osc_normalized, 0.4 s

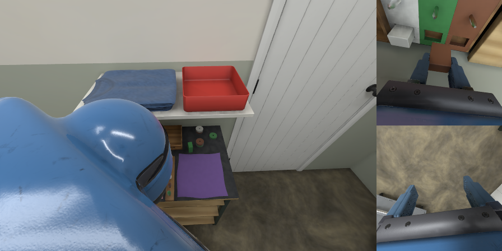R 516 -396 -7, 0 0 -100, 0 100 0, 94. L 231 810 102, 23 31 -92, -81 58 0, 40. Head 52 46. Camera 80 64 776, 43 55 -72, 78 -62 0

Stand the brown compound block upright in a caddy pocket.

[0.000, 0.000, 0.000, 0.000, 0.000, 0.000, -1.00, -0.188, 0.141, -0.156, 0.000, 0.000, 0.000, 0.32, 0.000, 0.000]
